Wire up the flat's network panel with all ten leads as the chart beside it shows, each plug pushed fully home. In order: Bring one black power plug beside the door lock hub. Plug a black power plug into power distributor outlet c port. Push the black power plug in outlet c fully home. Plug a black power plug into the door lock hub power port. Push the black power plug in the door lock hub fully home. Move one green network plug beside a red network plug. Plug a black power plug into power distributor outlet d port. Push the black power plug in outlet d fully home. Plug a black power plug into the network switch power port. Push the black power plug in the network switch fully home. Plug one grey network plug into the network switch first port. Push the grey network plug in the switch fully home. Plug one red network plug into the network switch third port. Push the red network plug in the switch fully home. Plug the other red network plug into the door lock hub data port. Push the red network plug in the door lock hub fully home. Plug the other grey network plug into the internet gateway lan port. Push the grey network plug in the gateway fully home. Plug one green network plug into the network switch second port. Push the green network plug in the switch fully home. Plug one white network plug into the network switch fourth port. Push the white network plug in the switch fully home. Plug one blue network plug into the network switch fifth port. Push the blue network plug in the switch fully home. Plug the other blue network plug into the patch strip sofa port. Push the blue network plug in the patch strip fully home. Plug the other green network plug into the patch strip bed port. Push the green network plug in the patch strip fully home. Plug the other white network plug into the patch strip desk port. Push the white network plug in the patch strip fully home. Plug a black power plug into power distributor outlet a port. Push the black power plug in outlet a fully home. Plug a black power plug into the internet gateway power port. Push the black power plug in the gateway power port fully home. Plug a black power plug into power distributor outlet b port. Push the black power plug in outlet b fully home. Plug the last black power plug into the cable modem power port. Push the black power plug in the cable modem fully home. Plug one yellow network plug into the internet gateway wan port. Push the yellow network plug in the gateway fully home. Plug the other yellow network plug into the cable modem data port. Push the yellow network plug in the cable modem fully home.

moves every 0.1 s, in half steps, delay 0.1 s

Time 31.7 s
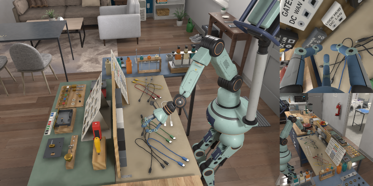C535 R504737504425563481555576534027t500479646i519511646m482511646e595631551

R513516447519458481500
R511520447502458474500
R508522451487460469500
R508526455483458471500
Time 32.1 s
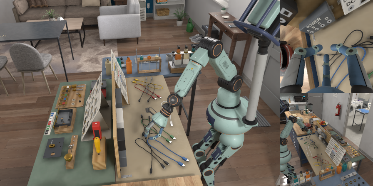C535 R508741492445576465552564556027t500479646i519511646m482511646e593632550

R506526452483454479500
R506532450485452491500
R506540450487450504500
R504550452486452510500
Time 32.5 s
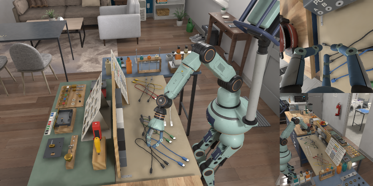C535 R510748480470576442539565565027t500479646i519511646m482511646e585639550

R501556458484460511500
R500558465488474508500
R500550478493486503500
R500538486
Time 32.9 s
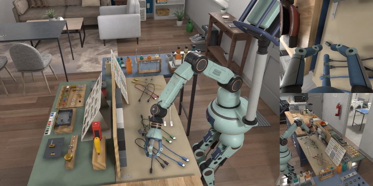C535 R511759471481569430517573566027t500479646i519511646m482511646e575652546

R497526491500498500500
R499514496
hold
hold
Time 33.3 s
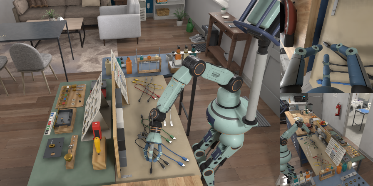C535 R511764469483568429516573566027t500479646i519511646m482511646e572657544

hold
R501504484500496500500t500501500i498499499m502498499
R499508467500494500500t500506498i492496497m508495497
R499520461500492500500t500502499i497498499m503498499
R498528465500492500500t500506498i492495497m508495497
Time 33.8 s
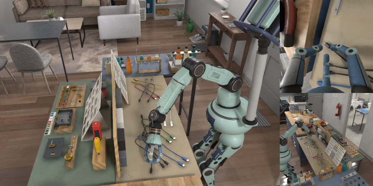C535 R511765466485568429514573567022t500481646i517510645m484509646e572659542

R498530475498492500500t500497502i504502502m496502502
R500528488498494500500
R499522496500496500500
R498514498m497502501
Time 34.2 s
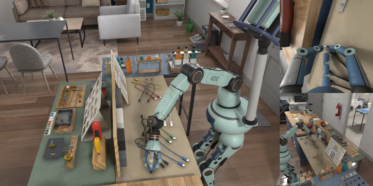C535 R511771460489568427511573567020t500482646i516509645m485508646e569667538

R500508500t500499500
hold
Rm498503501
Rt500505500i497501501m503501501
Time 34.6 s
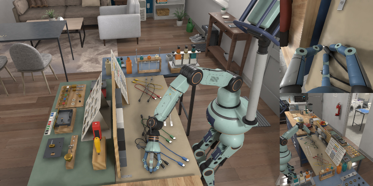C535 R510772460490568427510573567023t500480647i517508645m483508646e569668538

Rm504500501
Rt500505500i497500501
Rt500505500i496500501m505499501
Rt500505500i496500501m505499500
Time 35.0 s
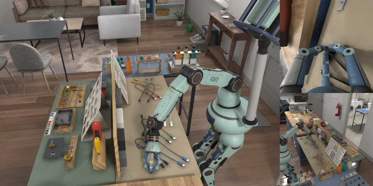C535 R510773460490568427510573567015t500485647i515506646m486506646e569668538

Rt500505500i500502500m501502500
Rt500505500
Rt500505500
Rt500503498i494499498m506498498
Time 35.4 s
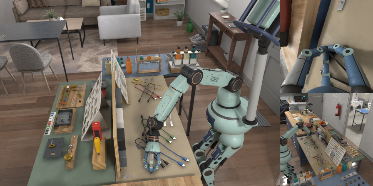C535 R510773460490568427510573567009t500491647i514506646m488506647e569668538

Rt500506496i488495496m512495495
Rt500504497i491496497m509496496
Rt500505497i491497496m509496495
Rt500505497i490497495m511496495
Rt500506496i489496494m512496494
Rt500507496i488496494m513495493
Ri487495493m514495492
Rt500507497i486495493m515494492
Rt500508496i484494492m516494491
R500498500500498500500t500509496i483494491m517494491
R500496500t500509495i482493490m518493490
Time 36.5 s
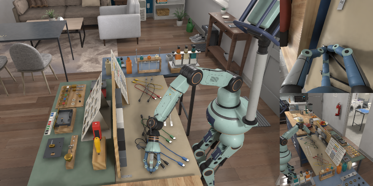C535 R511773460490568427510573567006t500493645i513505646m489504646e568668538

R500490500t500510495i481493489m519492489
R500484500
R500476500
R500472500t500507496m520492488
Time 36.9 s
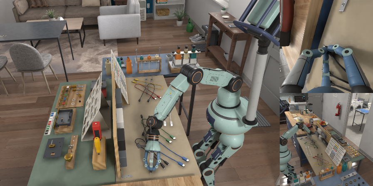C535 R510769460490568427509573567004t500495644i512505646m489504646e569666539

R500468502500500502500
R499464504500502502500
R496456511500516498500
R490450521503530492500i480493489m521493488
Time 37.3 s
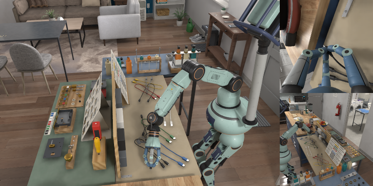C535 R510763461488568427510574567005t500495645i512505646m489504646e571662540

R487456528504544487500
R486468532505552485500
R484478532505556485500
R484484534506556489500
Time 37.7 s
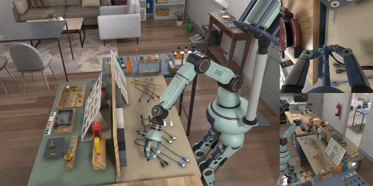C535 R507754467471572437540569560005t500495644i512505646m489505646e577651543

R484488534512552502500
R484490534522548514500t500506497i479493488
R484494534523546518500
R478494533517550519500
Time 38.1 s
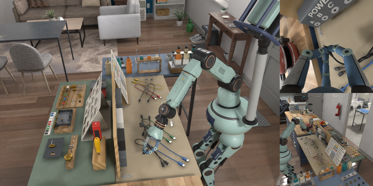C535 R502751476448576460559565548005t500495645i512505646m489505646e584645541

R471500529504554515500i479494488m521494488
R465508525494554509500
R460516518491548507500
R455522513489538506500i480494488
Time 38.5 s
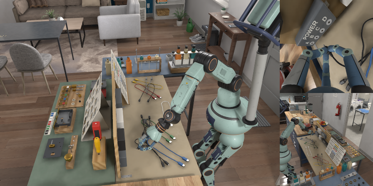C535 R495752483431571485567570523005t500495645i512506646m489505646e585647536

R459522505493524507500m521495487
R467518502t500505497
R478514500500504502500m522495487
R486510500
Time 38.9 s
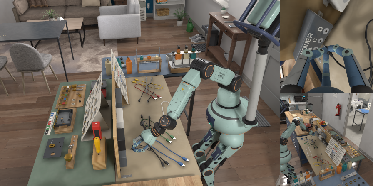C535 R487756484427568493567573510005t500495644i512506646m489505646e581655532

R494506499500500502500i479494488
Rt500504498
hold
hold
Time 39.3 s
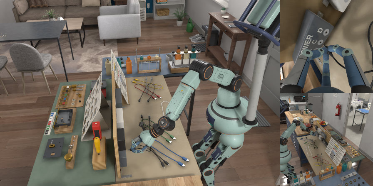C535 R486757484426567493567574509005t500495644i512506646m489505646e580657532

R494500499499500506500
R490498498498498510500
R488500498499498508500
R488500498
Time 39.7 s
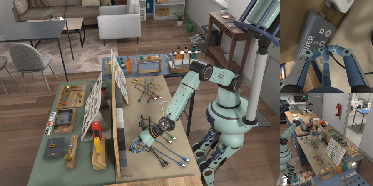C535 R484757484424564492563577509005t500495644i512506646m489505646e580657532

R490500498t500503498
R492500499
R492500499
R492500499t500503499i478494487
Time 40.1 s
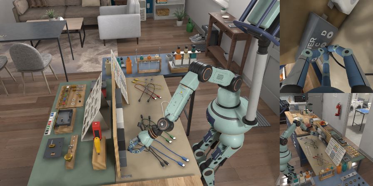C535 R482757484423563492563577509005t500495644i512506646m489505646e579659531

R492500501
R490500500
R488500498m523495487
R488500500t500502499
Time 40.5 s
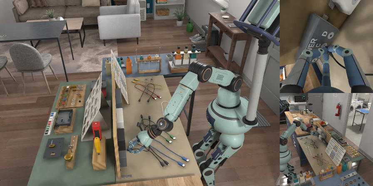C535 R481757483423564492563577509005t500495644i512506646m489506646e578659531

hold
hold
Ri478494487
hold
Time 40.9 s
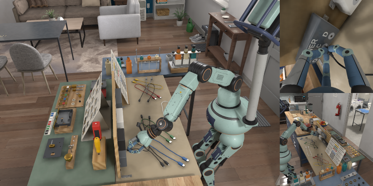C535 R481757483423564492563577509005t500496644i512507646m489506646e578659531

Ri484494491m517494491
R496502499t500501500i494498497m506498497
R500502500t500499500i501500500m499500500
Rt500497500i502501500m497502500
R504500503t500496500i503501500
R526496504i502501500
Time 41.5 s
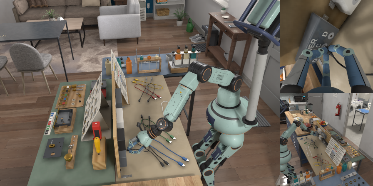C535 R481757483423564492563577509008t500495644i514508646m487507647e578659531

R544494505i501501500
R534496504i498499500
Rt500495501i498499500
R500502500t500494502
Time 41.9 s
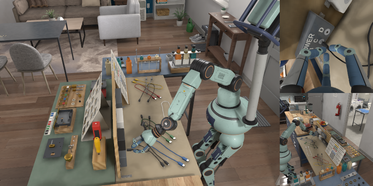C535 R487756484423563492563577509012t500491644i515508646m486508646e581655532

Rt500494502i499500500
Rt500502501i496498500m504498500
R498498500
R494498501t500504500i496498500m504498500
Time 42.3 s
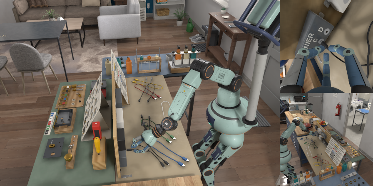C535 R487756484423563492563577509012t500487646i512507646m487507647e581655532

R492502501t500504500i496498500m504497500
R494504499t500504500i496498500m504497500
R496504499t500504500i496498500m504497500
R496504499t500504500i496498500m505498500
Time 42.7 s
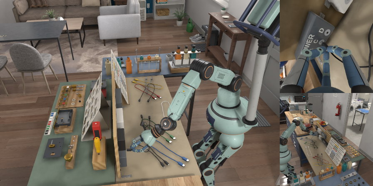C535 R486756484423563492563577509003t500492646i509505647m491505647e580656532

R494502501t500501499i499499499m502499499
R492498501t500504498i495497497m506497497
R488494498t500504498
R484492497
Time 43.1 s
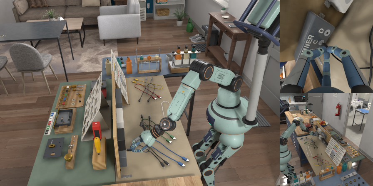C535 R485757484423564492563577509001t500493646i508505647m493505647e580657532

R480492499
R480494499
R478496498
R476498498t500505497i490491494m510491493
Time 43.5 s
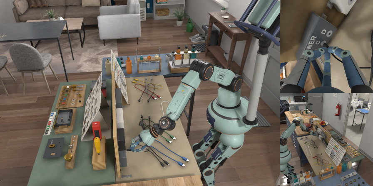C535 R484755484424564492563577509002t500495646i508508647m493508648e580657532

R480500499t500504498i491492495m509492494
R480498499
R478498498t500501500i494493497m506492496
R478498498t500499500
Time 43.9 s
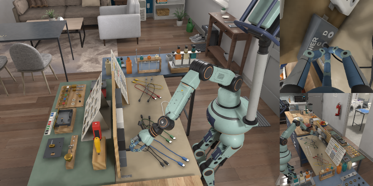C535 R483755484424564492564577509002t500497645i508509648m492509648e579657532

Rt500502499i492490495m509489494
hold
hold
R492502501500500502500
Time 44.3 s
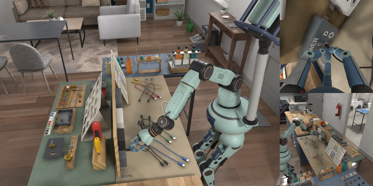C535 R483754484424565492564576509003t500498645i507510648m492510648e579657532

R502502500500500500500t500501499i491491494m510490494
R506502501t500497500i496494496m506493496
R508498501t500490501i503498498m498498498
R510494502t500486502i508502500m493502499
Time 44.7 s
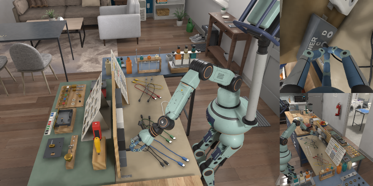C535 R484755484424565492564576509000t500495645i507506646m492506647e580656532

R512492502i509503501m492504500
R514490502500498500500
R516484503498500498500t500498500i503502500
R521476506492508497500
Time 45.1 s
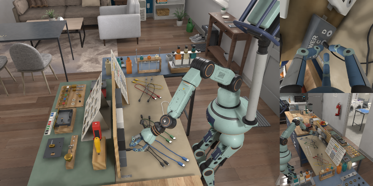C535 R487753485424565491564576510019t500482647i515508647m485509647e581654533

R529472509485518493500t500496500i503502500m497502500
R531472511475530490500
R530476513466542488500t500497500
R530480517464548486500
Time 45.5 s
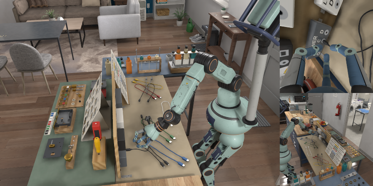C535 R493747487427568494568572487026t500479647i518510647m483511647e585648535

R525482521464548486500
R520488524464548486500
R518492525466550486500
R514494527468550486500
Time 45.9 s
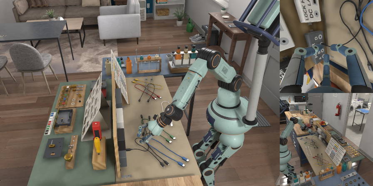C535 R499743492434575502559553439027t500478647i518511647m482511647e589642538

R512498526468550486500
R508500526468550486500
R506500525468552486500
R506500525470552487500
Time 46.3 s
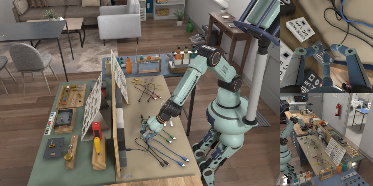C535 R501743498443582506533529410027t500478647i518511647m482511647e589640541

R503500527470552487500
R503502527470552487500
R502502527470552485500
R500500524470552485500
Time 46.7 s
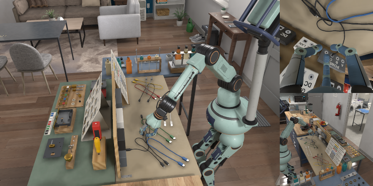C535 R502744503453588507500508400027t500478647i518511647m482511647e588640543

R500500524472554487500
R502502525472552487500
R500502526472552485500
R498500526472552485500
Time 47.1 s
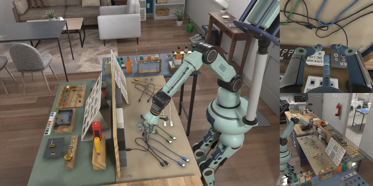C535 R503744509465594503460488409027t500478647i518511647m482511647e586639547

R498500524474552485500
R500502524474552485500
R500502526474554483500
R498502526475552481500
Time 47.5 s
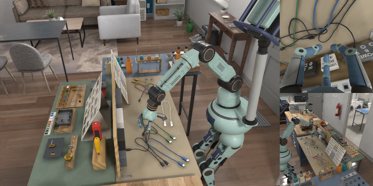C535 R503744515477597495422479441027t500478647i518511647m482511647e584639553

R498502526474552483500
R498502526474552483500
R498502524475552481500
R498502526475552479500
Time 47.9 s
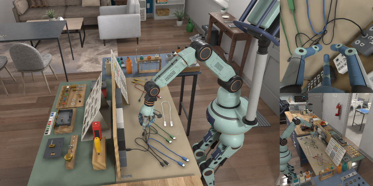C535 R503745519485598485405482476027t500478647i518511647m482511647e582639557

R498504526475552479500
R499504528475554478500
R499504528475552478500
R500506526475550478500
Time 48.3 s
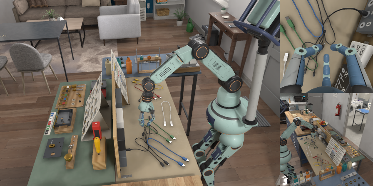C535 R503745525492595471402497519027t500478647i518511647m482511647e579640562

R500508526475552478500
R500508526476552476500
R499508528476550474500
R499510528476550474500
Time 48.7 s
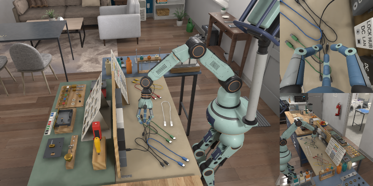C535 R503747530494590457419521554027t500478647i518511647m482511647e577641568

R501512529476550474500
R502512527476548474500
R502514527476548472500
R502518527476548472500
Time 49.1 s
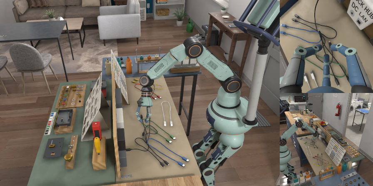C535 R503749536493582443451547573027t500478647i518511647m482511647e575642574

R502522527474550471500
R502526523475548469500
R501532518477544470500
R500540512480534474500
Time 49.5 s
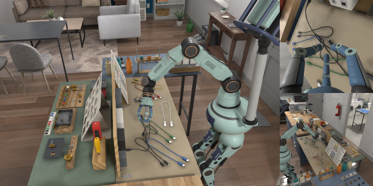C535 R503754541488573432492567574027t500478647i518511647m482511647e572646580

R499546504485524479500
R498538498494512489500
R499528494499502496500
R501516494
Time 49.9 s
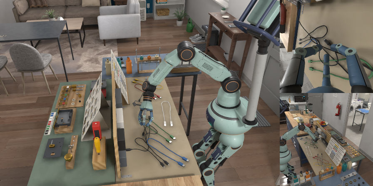C535 R503763541486568428512573567027t500478647i518511647m482511647e566653582

R500506498
R500500500500500500500
hold
R498500498t500501500i499500500m500499500
R496500487
R492500474
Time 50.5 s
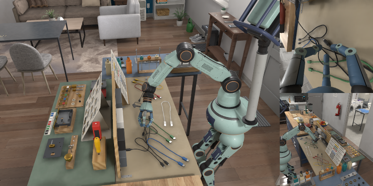C535 R502764540487568428512573567026t500479647i518511647m482511647e566654582

R490506464500502500500
R488514461
R491520470500502500500
R495522481500502500500
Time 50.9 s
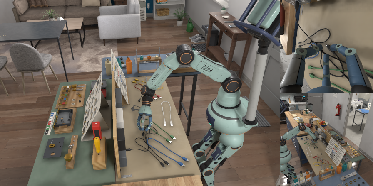C535 R500766533486568428513573567025t500479647i518511647m482510647e564656578

R498520489500502500500
R499516496
R498514500
R498514502
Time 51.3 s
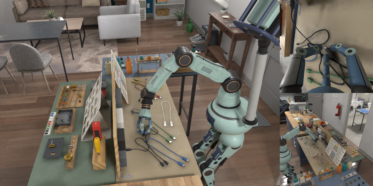C535 R500770531486568428514573567025t500479647i518511647m482510647e563659576

R498512502
R496510501
R496508501m501502500
R496508499i501501500
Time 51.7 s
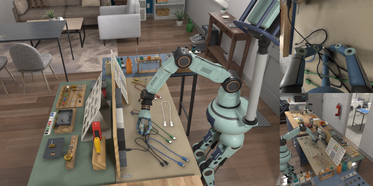C535 R499772531486568428514573567024t500479647i516509646m481507646e562661577

R496506499i502502501m502504500
Ri503503501m502505500
Ri504504502m502506501
Rt500506500i498501502m505503501
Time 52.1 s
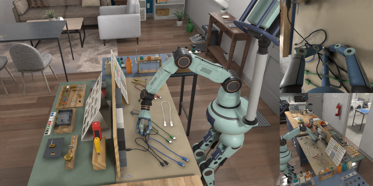C535 R499772531486568428514573567023t500479647i516508645m481507646e561661577

Ri498500502m505501501
Rt500506500i497499501m505501500
Rt500506500i495499500m506500500
Rt500506500i495499500m506500500
